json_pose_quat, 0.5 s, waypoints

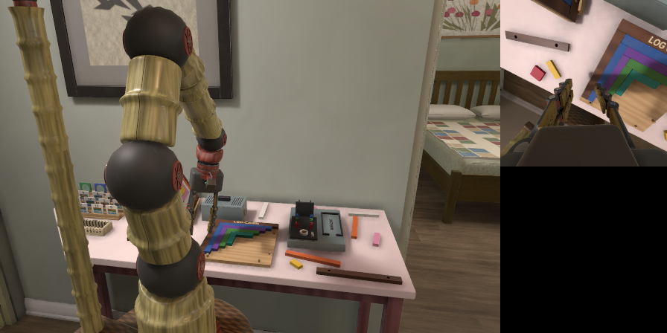R 353 153 79, -12 13 -98, 67 -73 -18, 48. Base. Camera -419 -391 596, 85 41 -33, 43 -90 -1
{"arm": {"position": [0.353, 0.153, 0.079], "rotation": [0.081, -0.928, -0.362, 0.035], "gripper": 0.048}, "base": [0.000, 0.000, 0.000]}

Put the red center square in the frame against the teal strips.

{"arm": {"position": [0.286, 0.242, 0.075], "rotation": [0.017, -0.785, -0.620, 0.017]}}
